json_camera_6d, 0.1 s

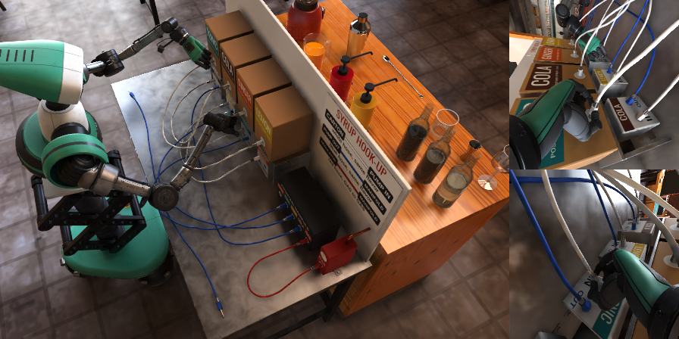R -74 -152 1712, 65 36 66, -42 -56 72, 2, tips 16 35 107, 18 59 109, 6 45 62, -10 44 55, -23 42 50. L -195 -451 1758, 61 24 75, -38 -74 55, 3, tips 18 -35 107, 18 -59 107, 6 -45 62, -10 -43 56, -22 -42 51. Base. Camera 2192, 0 -56 -83
{"right": {"position": [-0.074, -0.152, 1.712], "rotation": [-0.631, 0.747, 0.211, -0.418, -0.556, 0.719], "gripper": 0.002, "thumb": [0.016, 0.035, 0.107], "index": [0.018, 0.059, 0.109], "middle": [0.006, 0.045, 0.062], "ring": [-0.010, 0.044, 0.055], "little": [-0.023, 0.042, 0.050]}, "left": {"position": [-0.195, -0.451, 1.758], "rotation": [-0.693, 0.623, 0.363, -0.383, -0.744, 0.547], "gripper": 0.003, "thumb": [0.018, -0.035, 0.107], "index": [0.018, -0.059, 0.107], "middle": [0.006, -0.045, 0.062], "ring": [-0.010, -0.043, 0.056], "little": [-0.022, -0.042, 0.051]}, "base": [0.000, 0.000, 0.000]}

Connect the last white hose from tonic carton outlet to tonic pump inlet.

{"right": {"position": [-0.073, -0.153, 1.711], "rotation": [-0.632, 0.746, 0.209, -0.417, -0.555, 0.720], "gripper": 0.000, "thumb": [0.020, 0.053, 0.095], "index": [0.022, 0.040, 0.096], "middle": [0.006, 0.045, 0.062], "ring": [-0.011, 0.044, 0.055], "little": [-0.022, 0.042, 0.051]}, "left": {"position": [-0.195, -0.451, 1.757], "rotation": [-0.692, 0.624, 0.363, -0.384, -0.744, 0.547], "gripper": 0.000, "thumb": [0.018, -0.045, 0.102], "index": [0.020, -0.048, 0.101], "middle": [0.006, -0.045, 0.062], "ring": [-0.010, -0.044, 0.055], "little": [-0.022, -0.042, 0.051]}, "base": [0.000, 0.000, 0.000]}
